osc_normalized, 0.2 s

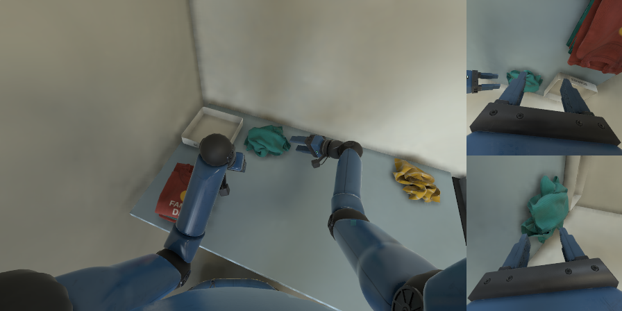R 690 -276 103, 56 65 -51, 9 57 82, 57. L 489 3 234, 39 -16 -91, 23 97 -7, 66. Base. Head 0 54. Camera 104 0 825, 59 0 -81, 0 -100 0

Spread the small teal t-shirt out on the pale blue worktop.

[0.043, 0.050, -0.053, -0.074, -0.104, 0.089, -0.21, 0.000, 0.000, 0.000, 0.000, 0.000, 0.000, -0.41, 0.000, 0.000, 0.000, 0.000, 0.000]
